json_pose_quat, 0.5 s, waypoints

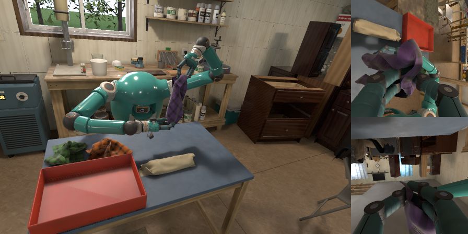R 489 62 161, -4 100 -4, -100 -4 0, 0, tips 0 -5 146, 12 4 147, -12 6 148. L 447 98 410, 30 -64 -71, -2 -75 66, 0, tips 0 9 146, 12 -4 148, -12 -4 147. Base. Camera 1330 -352 689, -79 40 -46, 40 91 11
{"right": {"position": [0.489, 0.062, 0.161], "rotation": [0.482, -0.519, 0.500, 0.498], "gripper": 0.000, "thumb": [0.000, -0.005, 0.146], "index": [0.012, 0.004, 0.147], "middle": [-0.012, 0.006, 0.148]}, "left": {"position": [0.447, 0.098, 0.410], "rotation": [0.351, 0.924, 0.044, 0.146], "gripper": 0.000, "thumb": [0.000, 0.009, 0.146], "index": [0.012, -0.004, 0.148], "middle": [-0.012, -0.004, 0.147]}, "base": [0.000, 0.000, 0.000]}

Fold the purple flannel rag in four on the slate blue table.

{"right": {"position": [0.488, 0.054, 0.170], "rotation": [0.473, -0.541, 0.513, 0.469], "thumb": [0.000, 0.019, 0.132], "index": [0.012, -0.014, 0.137], "middle": [-0.012, -0.014, 0.137]}, "left": {"position": [0.447, 0.104, 0.403], "rotation": [0.361, 0.921, 0.073, 0.126], "thumb": [0.000, -0.013, 0.134], "index": [0.012, 0.014, 0.139], "middle": [-0.012, 0.010, 0.139]}}
